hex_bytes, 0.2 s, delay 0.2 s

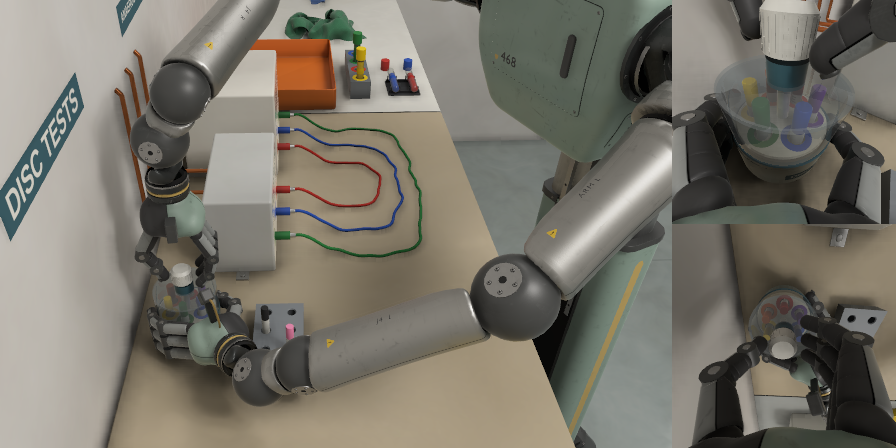R -229 661 724, -1 100 0, 98 1 19, 39, tips 0 -29 145, 23 27 146, 0 28 147, -23 27 147. L -229 752 724, -59 25 77, 80 1 60, 94, tips 0 54 145, 23 -55 146, 0 -58 147, -23 -59 147. Base. Camera 790, 1 62 79, 100 -2 0

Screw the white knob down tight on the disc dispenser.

7FB7F48028087FC457C9180081A8008007E68008007D98008007EB8008008008008008008005E3800800800800800800800800800800800800800800800
